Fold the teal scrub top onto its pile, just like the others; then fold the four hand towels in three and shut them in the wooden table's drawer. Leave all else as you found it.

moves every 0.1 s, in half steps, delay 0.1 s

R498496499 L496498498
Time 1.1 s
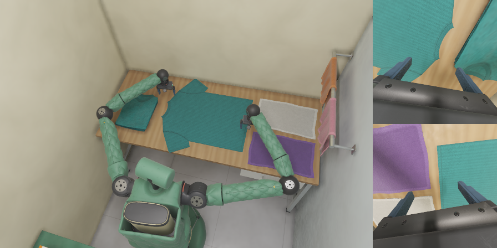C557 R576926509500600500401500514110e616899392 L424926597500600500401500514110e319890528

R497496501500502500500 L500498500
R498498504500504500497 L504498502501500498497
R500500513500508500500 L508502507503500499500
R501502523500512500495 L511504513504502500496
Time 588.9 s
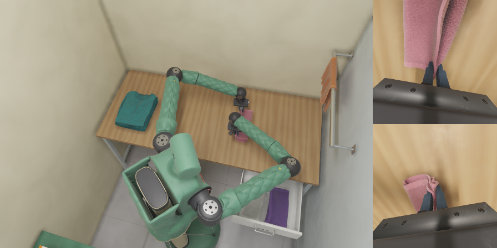C557 R555957516509600498404509527009e618880412 L570958571509600497404510527009e446861585

R512446491501500503500 L515444490503500504500
R516442484500500504500 L516442484503500504500
R520434479502500505500 L520434479503500504500
R523432474502500505500 L523432474502500505500
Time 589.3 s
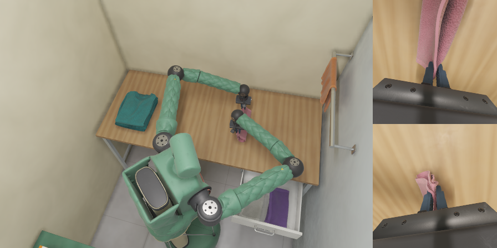C557 R559944514506600498404506527009e621874407 L575944568507600498404507527009e449855584

R526440469 L526438469e547476489
R528446465501500503500 L530446466501500503500
R532456463502500505500 L532456463503500504500
R536464451 L538464452
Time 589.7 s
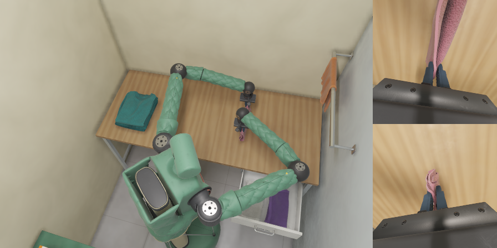C557 R565934508504600499404504527009e625870397 L580934563504600499404505527009e457849582

R542470441e521492436 L541468442501500503500e569486483
R544472433501500503500e521490429 L544470433501500503500e576482478
R548472424e521496420 L549470422501500503500
R551476416e519500410 L551476416
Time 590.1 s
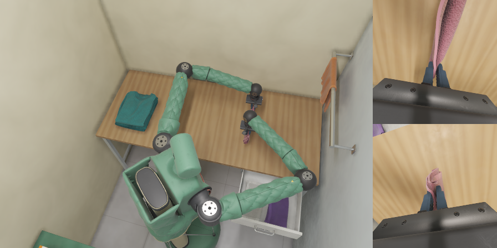C557 R576927493502600500404502527009e631867380 L592927548502600500404502527009e470844578

R550480413501500503500e517500407 L552478414501500503500e585496469
R551484411e515504401 L550484413e589498467
R548484412e509502405 L550482413e585492465
R543496414498500504500e505510407 L541496413e582502463
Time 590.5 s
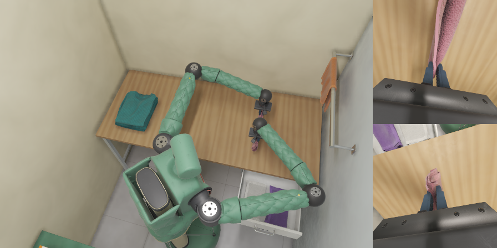C557 R587924477501600501404501527009e634865358 L602924532501600500404501527009e486841572

R541494417 L541494417502500501500
R541496417 L540496419
R540500415 L539500416e579506456
R538500414 L537500415e578504454
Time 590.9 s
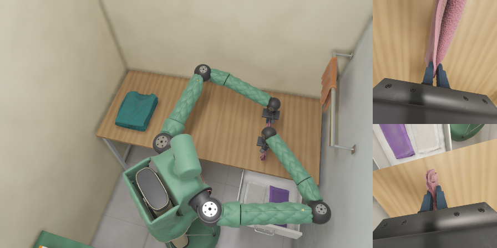C557 R596924460500600500404500527009e634866337 L611924514500600500404500527009e500840565

R537500411 L537498411503500499500e577506451
R535500412 L536498413e576508448
R533500411497500501500 L535500412e575510446
R531500414 L533500415e571510445
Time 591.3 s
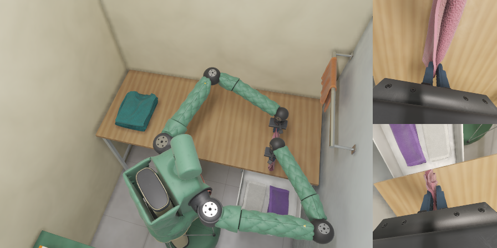C557 R605924440500600500404500527009e631867315 L621924495501600502404500527009e515839555

R530502416 L530502416503500499500
R527502417 L527502417
R523502417 L523502417e560514444
R520502418e464502423 L519504419e559512441
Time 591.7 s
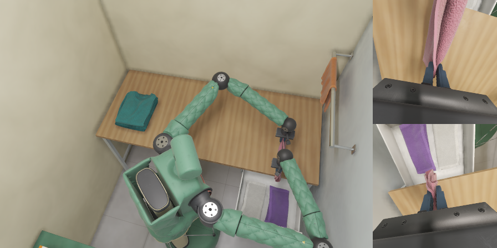C557 R613926419500600499404500527009e624868294 L629925474501600503404500527009e527839544

R518502417497500501500 L517504418501500498500e558512440
R516504417 L516504417e556514439
R514508412 L514508412502500496500e556516435
R511510408498500499500 L512510411e554518434
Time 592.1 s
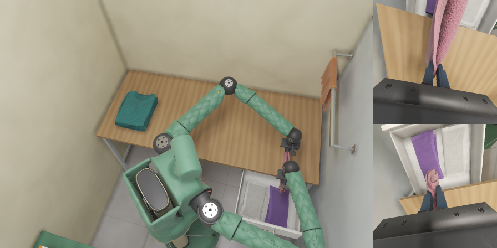C557 R617927403500600498404500527009e614868276 L633927457502600503404501527009e538839532

R510512407496500498500 L511512410501500498500e554520431
R510514412 L510514412501500498500e552522430
R507518417498500499500 L507518417502500496500e549524431
R505520425498500499500 L506518426e541520438
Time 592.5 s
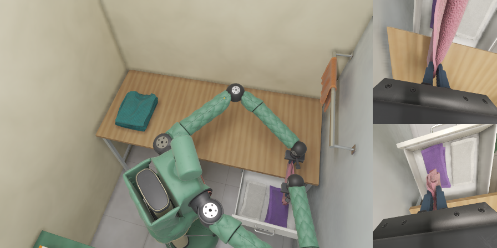C557 R621931381501600497404502527009e601870258 L636931436504600505404502527009e547841519

R504520434496500498500 L504522434502500496500
R505522450 L503524449
R504528459 L501528460501500498500
R501532469498500499500 L502532471
